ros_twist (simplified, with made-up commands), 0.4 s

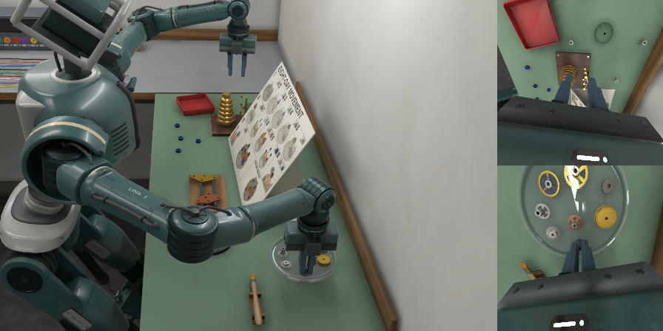R 557 -244 25, 0 1 -100, 100 2 0, 7. L 419 498 173, 0 -1 -100, 99 -12 1, 30. Base. Camera 329 -1206 935, 7 83 -55, 100 -5 5

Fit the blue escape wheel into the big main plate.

right_twist: {linear: {x: -0.003, y: 0.001, z: 0.067}, angular: {x: 0.00, y: 0.00, z: 0.00}}
right_gripper: {position: 0.000}
left_twist: {linear: {x: 0.000, y: 0.000, z: 0.000}, angular: {x: 0.00, y: 0.00, z: 0.00}}
left_gripper: {position: 0.030}
cmd_vel: {linear: {x: 0.000, y: 0.000}, angular: {z: 0.000}}
